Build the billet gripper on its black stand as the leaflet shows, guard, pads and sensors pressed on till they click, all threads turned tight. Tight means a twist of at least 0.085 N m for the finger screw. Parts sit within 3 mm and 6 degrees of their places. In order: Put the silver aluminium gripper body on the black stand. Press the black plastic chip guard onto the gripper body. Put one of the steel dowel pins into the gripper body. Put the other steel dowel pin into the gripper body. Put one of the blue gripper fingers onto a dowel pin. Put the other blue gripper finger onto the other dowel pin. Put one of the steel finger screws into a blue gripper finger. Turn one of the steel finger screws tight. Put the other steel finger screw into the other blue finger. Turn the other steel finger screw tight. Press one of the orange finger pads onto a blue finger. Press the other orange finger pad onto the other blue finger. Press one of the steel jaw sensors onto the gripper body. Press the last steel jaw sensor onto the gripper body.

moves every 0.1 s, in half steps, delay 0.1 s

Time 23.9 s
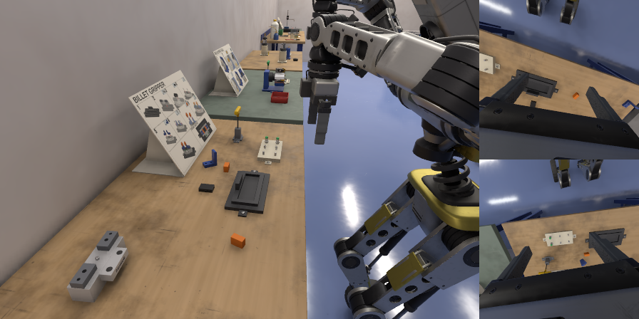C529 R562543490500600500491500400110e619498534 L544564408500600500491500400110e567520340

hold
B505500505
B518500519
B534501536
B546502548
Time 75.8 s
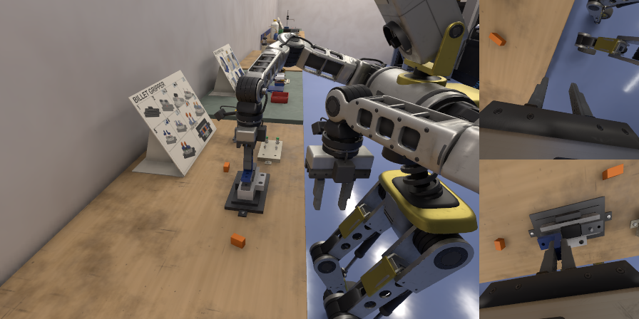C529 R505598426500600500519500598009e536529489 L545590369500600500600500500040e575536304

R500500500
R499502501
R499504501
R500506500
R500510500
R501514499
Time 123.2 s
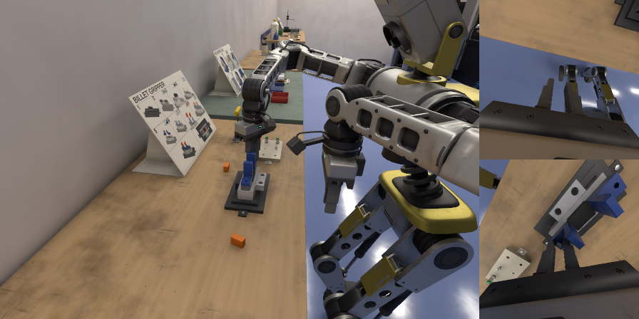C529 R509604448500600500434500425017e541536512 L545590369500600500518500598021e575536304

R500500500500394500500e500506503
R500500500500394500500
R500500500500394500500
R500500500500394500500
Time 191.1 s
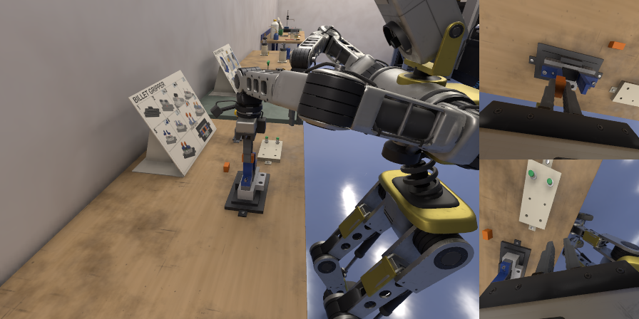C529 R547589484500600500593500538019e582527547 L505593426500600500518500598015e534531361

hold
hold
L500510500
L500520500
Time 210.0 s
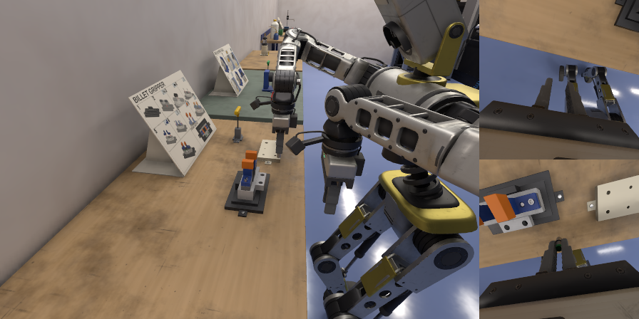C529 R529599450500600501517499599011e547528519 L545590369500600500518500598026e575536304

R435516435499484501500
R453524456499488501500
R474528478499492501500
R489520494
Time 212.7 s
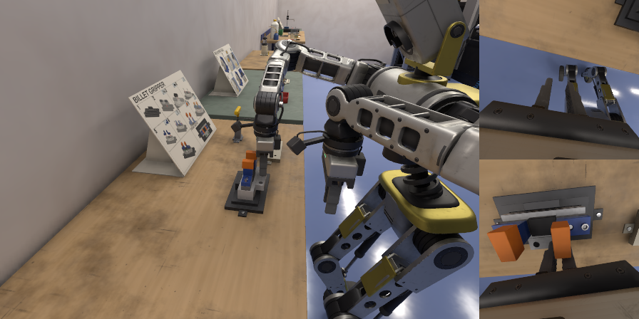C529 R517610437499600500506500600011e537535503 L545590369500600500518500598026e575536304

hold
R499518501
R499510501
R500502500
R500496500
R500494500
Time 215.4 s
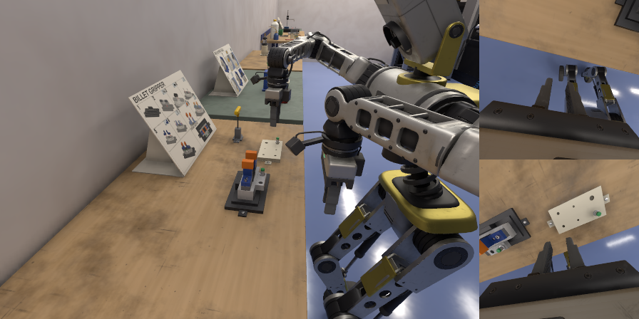C529 R530590486500600499538501592028e570532543 L545590369500600500518500598026e575536304

R526542594500518500500
R525552587501518499500
R522560576501516499500
R516560554501512499500
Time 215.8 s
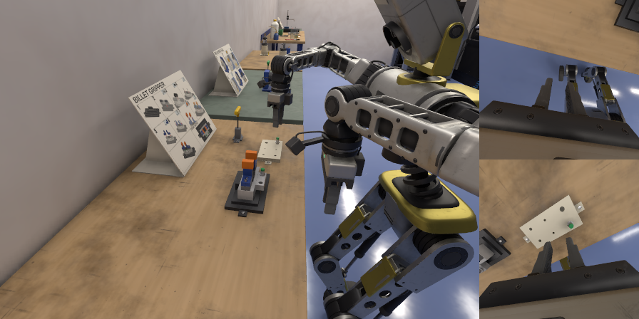C529 R536600505500600499550501587028e588542553 L545590369500600500518500598026e575536304

R509550530501510501500
R504534513501506501500
hold
hold
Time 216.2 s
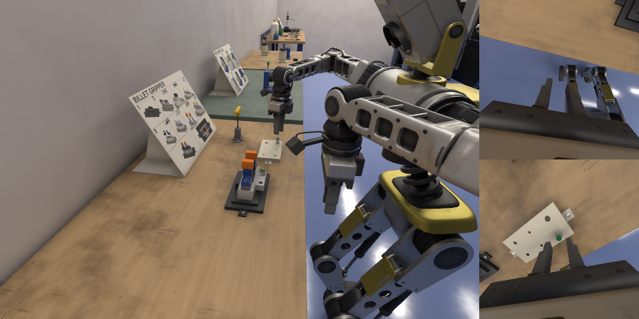C529 R537609511500600500555500584028e595548555 L545590369500600500518500598026e575536304

hold
R499518499
R497538500
R499544501
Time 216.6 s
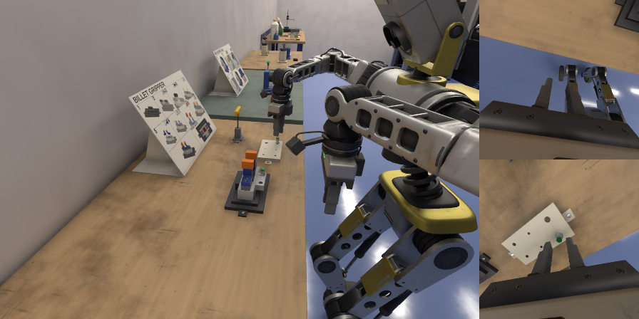C529 R537612511500600500555500584028e595548555 L545590369500600500518500598026e575536304

R500538500
R500524500
hold
hold
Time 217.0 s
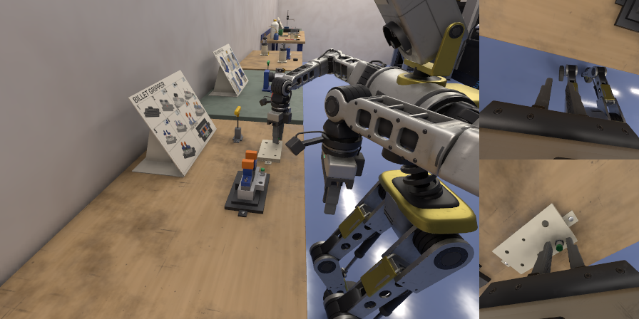C529 R537618511500600500555500584028e593549554 L545590369500600500518500598026e575536304

R500500500500500500473
hold
hold
hold
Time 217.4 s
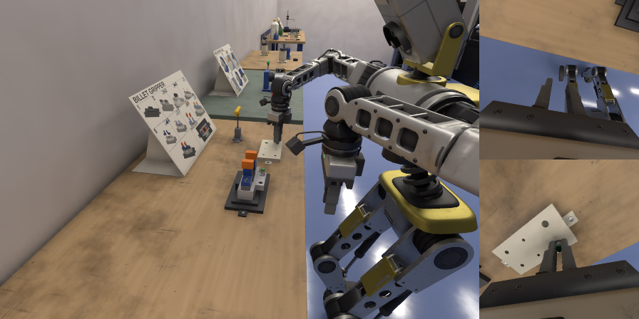C529 R537618511500600500555500584011e593549554 L545590369500600500518500598026e575536304

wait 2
R500480500
R502462496
R509454475500494500500
R517456451501490499500
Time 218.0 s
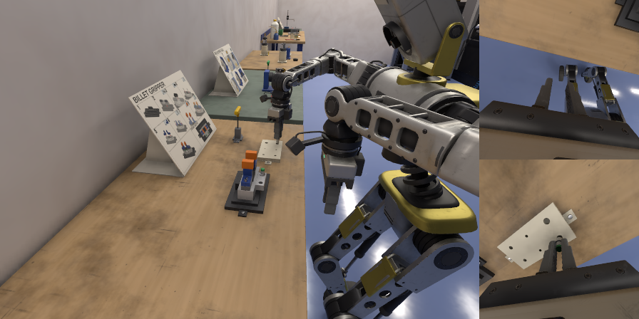C529 R537613510499600500555500584011e594549555 L545590369500600500518500598026e575536304

R524458427501488499500e463470491
R526462412499486499500
R524466403499484499500
R518470397499484499500
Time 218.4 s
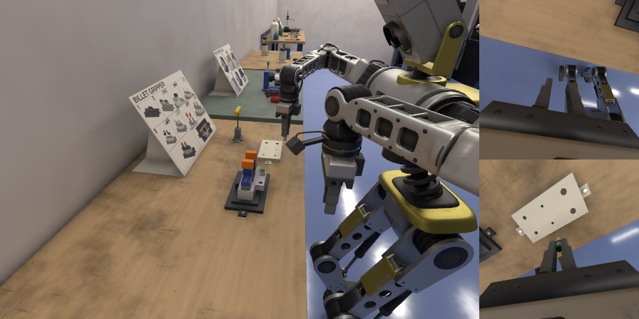C529 R542604494500600500546500589011e587543553 L545590369500600500518500598026e575536304

R510474394500484500500e405446447
R500476395500484500500e403446433
R488478395497484500500e407454423
R477482395497484500500e413464417
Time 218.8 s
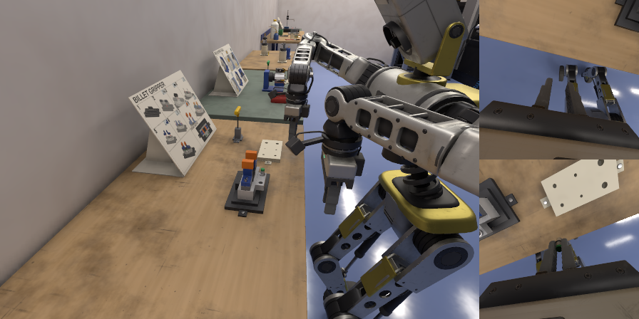C529 R544599472500600501535499594011e567532542 L545590369500600500518500598026e575536304

R464486399497484500500e422470409
R456488401499484499500e430482409
R446492405499484501500
R437498411499486501500
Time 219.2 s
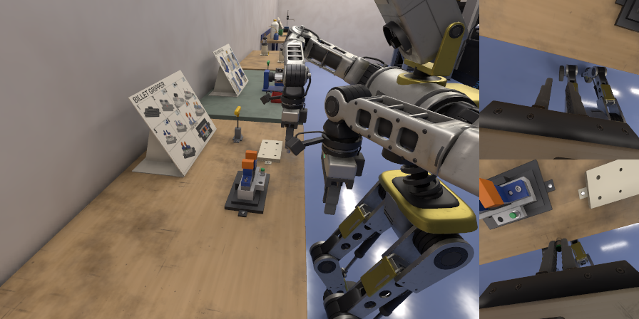C529 R536596451501600501524499597011e550526522 L545590369500600500518500598026e575536304

R428504416499486501500
R426510422499484501500
R428524430499484501500
R436534442499486501500
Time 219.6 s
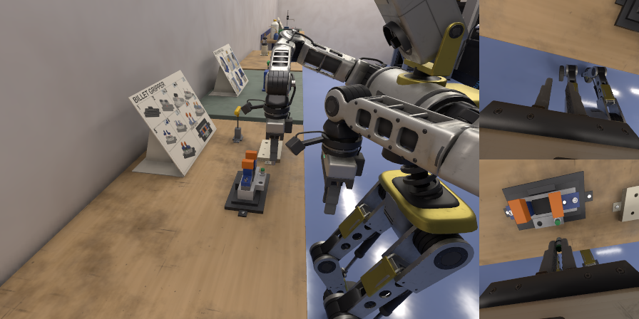C529 R522597433500600501513499599011e540528504 L545590369500600500518500598026e575536304

R456540465499490501500
R476538484499494501500
R489526497
hold
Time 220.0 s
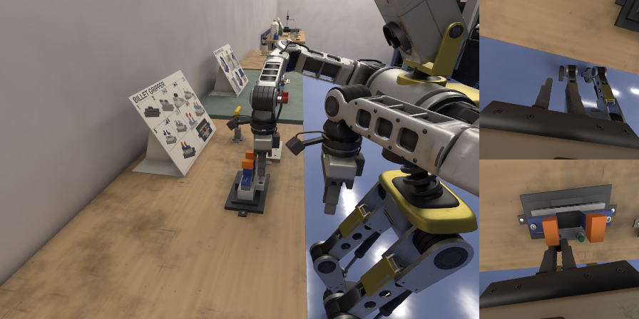C529 R514605426500600500506500600011e536534494 L545590369500600500518500598026e575536304

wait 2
R500500500
R500502500501500501500
R500504500
R500506500
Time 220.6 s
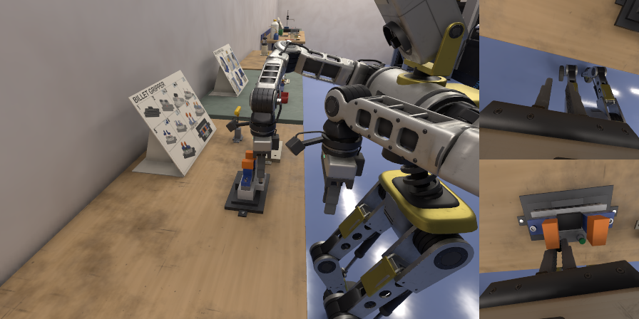C529 R514605426500600500506500600011e535535493 L545590369500600500518500598026e575536304

R500512500
R500514500
R500510500
hold
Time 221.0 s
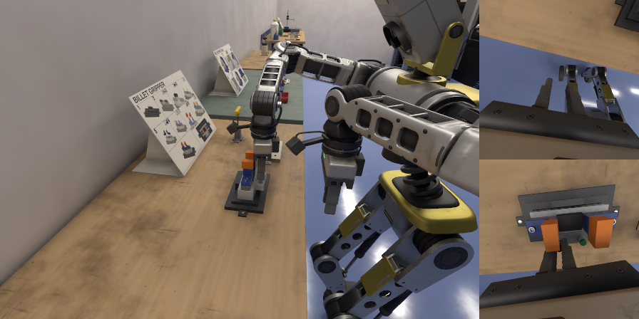C529 R514608426499600501506499600011e535536493 L545590369500600500518500598026e575536304

hold
hold
R500510500
R500518500
R500520500
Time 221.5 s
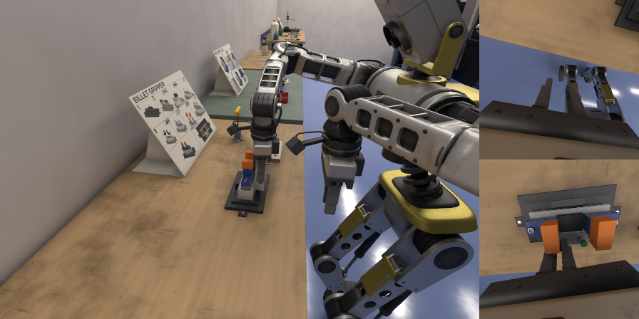C529 R514609426499600500506500600011e535536493 L545590369500600500518500598026e575536304

R500516500
R500520500
R500526500
hold
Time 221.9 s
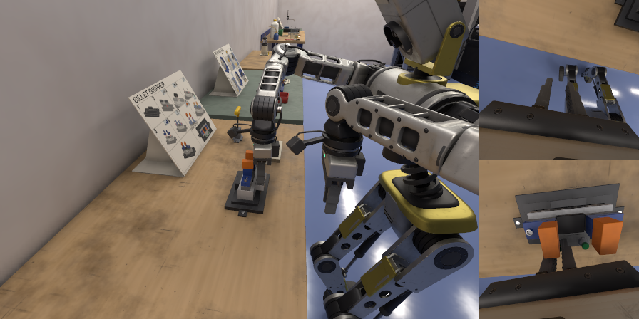C529 R514610426499600500506500600011e535537493 L545590369500600500518500598026e575536304

R500526500
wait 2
R499518501
R499510501
R500502500
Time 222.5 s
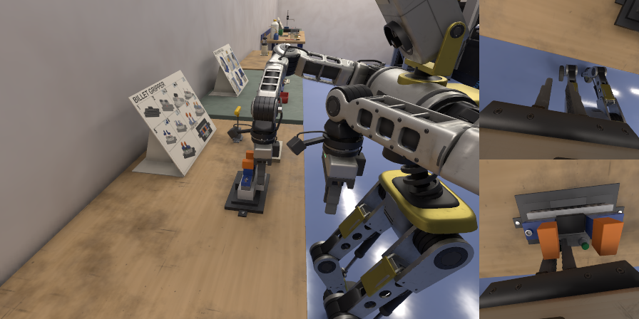C529 R514611426499600500506500600011e535537493 L545590369500600500518500598026e575536304

R500496500
R500494500
hold
hold
R500494500500498500513
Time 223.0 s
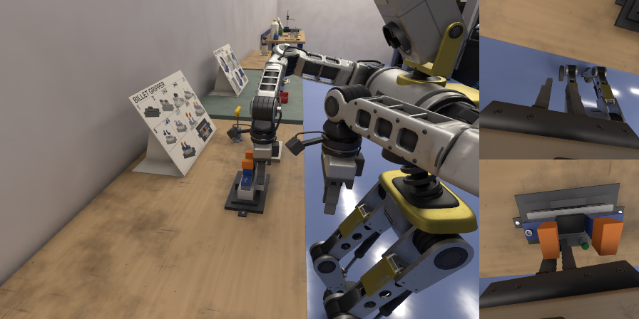C529 R514610426500600500506500600011e535537493 L545590369500600500518500598026e575536304

hold
R500498500
hold
R500492500
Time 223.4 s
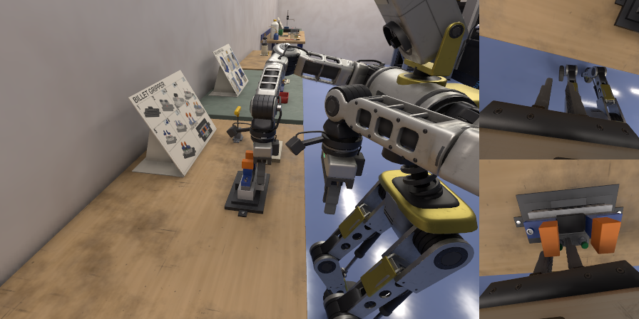C529 R514610426500600500505500600024e535537493 L545590369500600500518500598026e575536304

R500474500
R501450504e508468506
R505428511
R516420526
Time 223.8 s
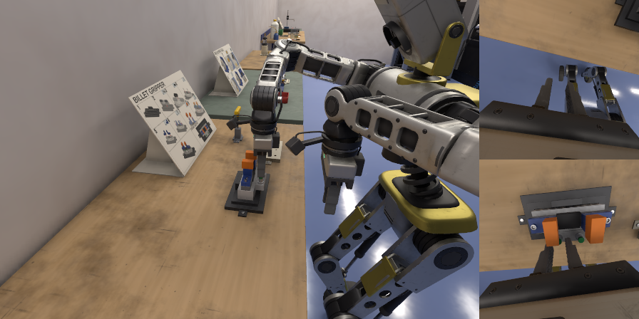C529 R514602427499600500505500600024e536534494 L545590369500600500518500598026e575536304

R529426547
R538442566
R545458579
R547474585
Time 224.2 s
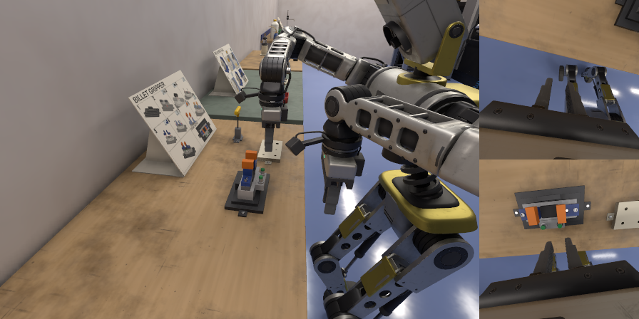C529 R521588438499600500505500600024e541525504 L545590369500600500518500598026e575536304

R550486588
R550496588
R550504590
R550508590e567516582
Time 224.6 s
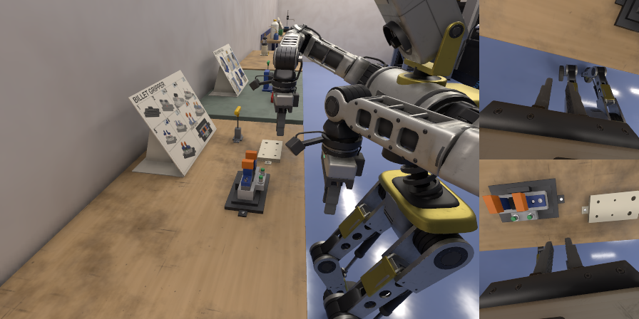C529 R531585456499600500505500600024e551525523 L545590369500600500518500598026e575536304

R550512588e574520578
R549516583
R546518580
R538516569
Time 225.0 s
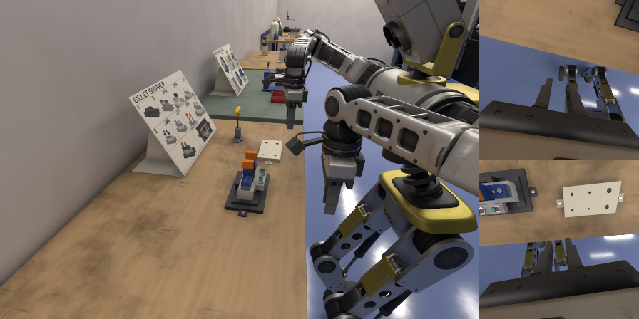C529 R542587475499600500505500600024e567530540 L545590369500600500518500598026e575536304

R528514550
R516508529
hold
hold
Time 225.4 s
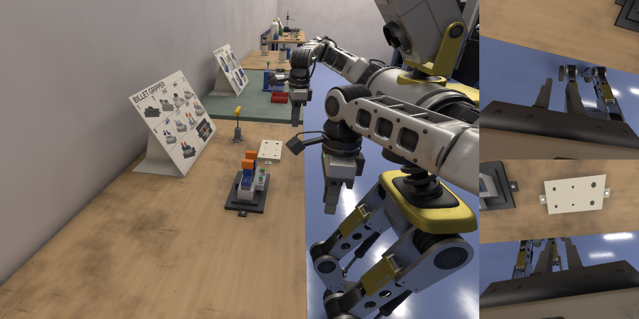C529 R547590484499600500505500600024e579536549 L545590369500600500518500598026e575536304

R500500500
hold
hold
hold
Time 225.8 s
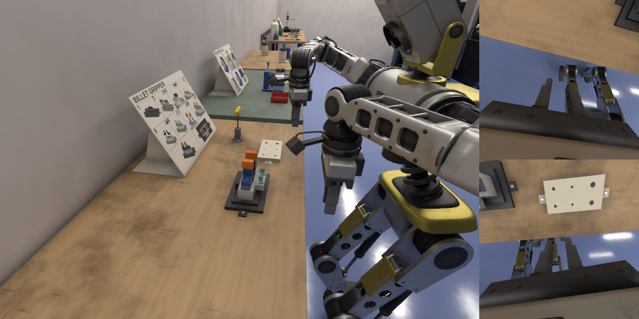C529 R547590484500600500505500600024e579536549 L545590369500600500518500598026e575536304

hold
hold
hold
hold
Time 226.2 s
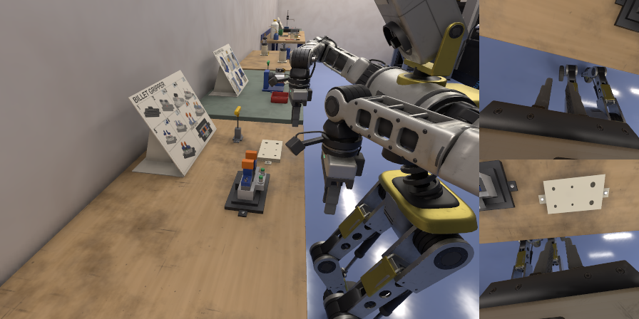C529 R547590484500600500505500600024e579536549 L545590369500600500518500598026e575536304

done
